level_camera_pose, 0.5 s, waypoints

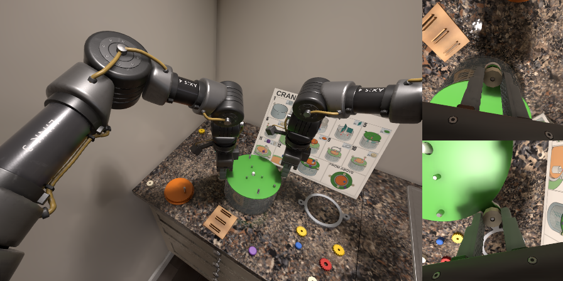R 253 543 424, 1 100 0, 45 0 90, 24. L 37 543 415, 0 100 0, -4 0 100, 24. Base. Camera 673, 0 69 72, 100 0 0
R563636356501600500545500590024 L509636354500600500496500600024 B500500500

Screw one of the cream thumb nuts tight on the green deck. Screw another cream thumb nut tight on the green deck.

R563636356500600500600500493000 L509636354500600500590500543000
